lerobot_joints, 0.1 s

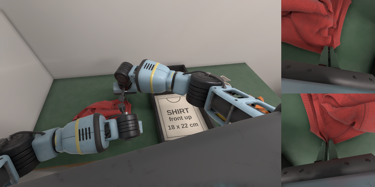R joints 79 10 -81 63 63 -75 -119, 558 -47 816, 10 6 -99, 13 99 8, 6. L joints 68 10 -91 104 32 -94 84, 375 -21 818, 35 2 -94, -13 -99 -7, 4. Torso joints 484. Base. Head -15 52. Camera 129 -20 1399, 59 -16 -79, -26 -97 0
{"right_j1.pos": 79.0, "right_j2.pos": 10.3, "right_j3.pos": -81.2, "right_j4.pos": 62.9, "right_j5.pos": 62.5, "right_j6.pos": -75.0, "right_j7.pos": -119.4, "right_grip.pos": 5, "left_j1.pos": 68.4, "left_j2.pos": 10.5, "left_j3.pos": -91.1, "left_j4.pos": 104.0, "left_j5.pos": 32.1, "left_j6.pos": -93.6, "left_j7.pos": 84.3, "left_grip.pos": 3, "t1.pos": 483.6, "forward.pos": 0.0, "left.pos": 0.0, "turn_left.pos": 0.0, "pan.pos": -15.0, "tilt.pos": 52.1}

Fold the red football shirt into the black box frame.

{"right_j1.pos": 78.9, "right_j2.pos": 13.0, "right_j3.pos": -80.7, "right_j4.pos": 67.6, "right_j5.pos": 60.6, "right_j6.pos": -73.5, "right_j7.pos": -116.1, "right_grip.pos": 6, "left_j1.pos": 69.0, "left_j2.pos": 11.6, "left_j3.pos": -91.1, "left_j4.pos": 106.2, "left_j5.pos": 30.5, "left_j6.pos": -93.7, "left_j7.pos": 84.6, "left_grip.pos": 4, "t1.pos": 483.2, "forward.pos": 0.0, "left.pos": 0.0, "turn_left.pos": 0.0, "pan.pos": -15.1, "tilt.pos": 52.1}
